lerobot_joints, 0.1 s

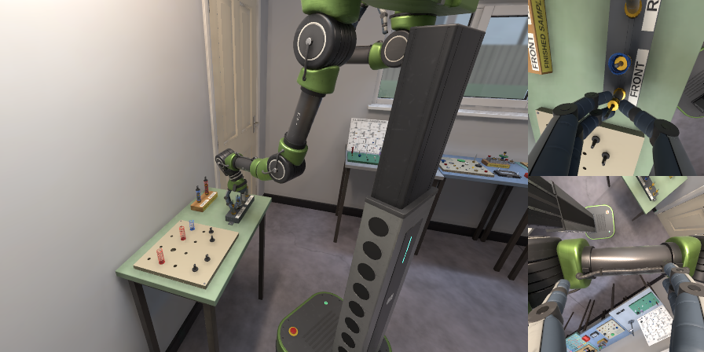R joints 3 81 130 2 110 -1, 249 -232 1642, 0 0 -100, 100 0 0, 126, tips 0 -75 146, 12 74 147, -12 74 147. L joints 7 9 75 15 -109 31, 495 255 905, 16 11 -98, -79 -58 -19, 5, tips 0 12 145, 12 -14 147, -12 -8 146. Torso joints 833. Base. Camera -365 775 1537, 70 -57 -43, -63 -78 2
{"right_j1.pos": 2.7, "right_j2.pos": 80.7, "right_j3.pos": 129.7, "right_j4.pos": 1.8, "right_j5.pos": 109.7, "right_j6.pos": -1.4, "right_grip.pos": 100, "right_thumb_x.pos": 0.0, "right_thumb_y.pos": -74.8, "right_thumb_z.pos": 145.6, "right_index_x.pos": 11.5, "right_index_y.pos": 73.6, "right_index_z.pos": 146.7, "right_middle_x.pos": -11.5, "right_middle_y.pos": 73.6, "right_middle_z.pos": 146.7, "left_j1.pos": 6.6, "left_j2.pos": 9.4, "left_j3.pos": 74.7, "left_j4.pos": 14.6, "left_j5.pos": -109.0, "left_j6.pos": 31.1, "left_grip.pos": 4, "left_thumb_x.pos": 0.0, "left_thumb_y.pos": 11.8, "left_thumb_z.pos": 145.4, "left_index_x.pos": 11.5, "left_index_y.pos": -13.5, "left_index_z.pos": 146.7, "left_middle_x.pos": -11.5, "left_middle_y.pos": -7.9, "left_middle_z.pos": 146.3, "t1.pos": 832.7, "forward.pos": 0.0, "left.pos": 0.0, "turn_left.pos": 0.0}

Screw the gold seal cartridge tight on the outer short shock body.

{"right_j1.pos": 2.7, "right_j2.pos": 80.7, "right_j3.pos": 129.7, "right_j4.pos": 1.8, "right_j5.pos": 109.7, "right_j6.pos": -1.4, "right_grip.pos": 100, "right_thumb_x.pos": 0.0, "right_thumb_y.pos": -74.8, "right_thumb_z.pos": 145.6, "right_index_x.pos": 11.5, "right_index_y.pos": 73.6, "right_index_z.pos": 146.8, "right_middle_x.pos": -11.5, "right_middle_y.pos": 73.6, "right_middle_z.pos": 146.8, "left_j1.pos": 4.7, "left_j2.pos": 9.8, "left_j3.pos": 74.4, "left_j4.pos": -2.4, "left_j5.pos": -112.7, "left_j6.pos": -5.1, "left_grip.pos": 0, "left_thumb_x.pos": 0.0, "left_thumb_y.pos": 4.2, "left_thumb_z.pos": 143.0, "left_index_x.pos": 11.5, "left_index_y.pos": -5.5, "left_index_z.pos": 143.7, "left_middle_x.pos": -11.5, "left_middle_y.pos": -5.6, "left_middle_z.pos": 144.4, "t1.pos": 832.7, "forward.pos": 0.0, "left.pos": -0.1, "turn_left.pos": 0.0}
